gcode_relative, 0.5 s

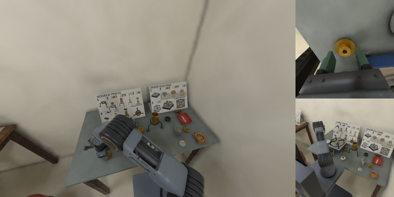R 377 381 51, -1 -1 -100, 100 4 -1, 56. Base. Camera 23 148 802, 75 -16 -64, -21 -98 0

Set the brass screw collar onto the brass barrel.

G91 G1 X0.2 Y0.6 Z-18.3 A0.0 B0.0 C0.0 S15.5
